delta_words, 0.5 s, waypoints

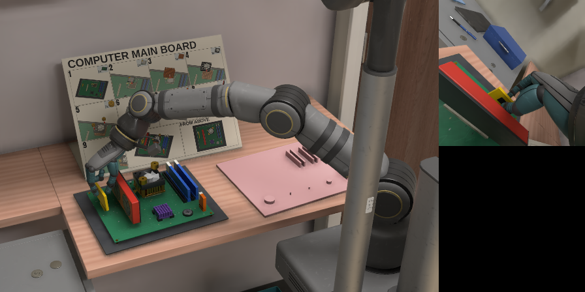R -251 899 1270, -7 100 -3, -90 -8 -43, 6, tips 13 25 105, 13 51 106, 5 37 56. Base. Camera 1831, 1 52 85, 100 -1 0

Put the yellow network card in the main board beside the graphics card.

R up 12 open 1t500500499i500502499m500500504 B500500500
